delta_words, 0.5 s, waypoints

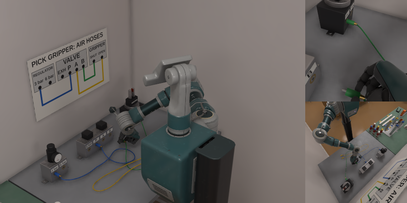R -140 1192 1670, -42 90 10, 63 21 74, 2, tips 18 35 106, 19 59 107, 7 45 63, -10 42 56, -22 41 51. Base. Camera 1224, 0 50 87, 100 0 0

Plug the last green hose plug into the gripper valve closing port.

R left 8 down 1 away 7 ccw 4 close 2t500504498i501496498m500500500r500500500l500500500 B500500500
